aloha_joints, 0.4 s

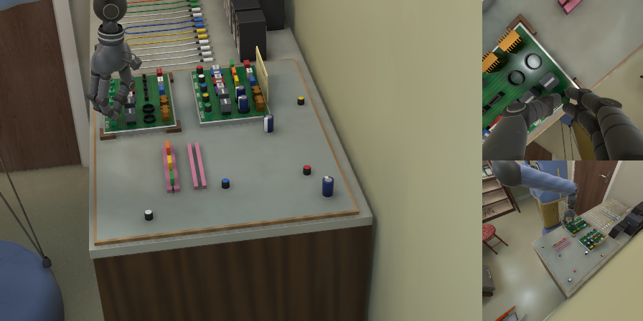R joints 113 23 -115 128 -68 12 -42, 542 -59 70, -9 -7 -99, -60 -80 11, 3, tips 0 -13 176, 15 14 178, -15 11 177. Torso joints 608. Base. Camera 878 -1715 1112, -1 81 -59, 100 0 -3
[1.966, 0.409, -2.013, 2.228, -1.188, 0.218, -0.740, 0.02, 0.000, -0.013, 0.176, 0.015, 0.014, 0.178, -0.015, 0.011, 0.177, 0.608, 0.000, 0.000, 0.000]

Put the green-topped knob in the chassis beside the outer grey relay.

[1.959, 0.407, -2.015, 2.229, -1.186, 0.209, -0.739, 0.00, 0.000, -0.007, 0.174, 0.015, 0.007, 0.175, -0.015, 0.007, 0.176, 0.608, 0.000, 0.000, 0.000]
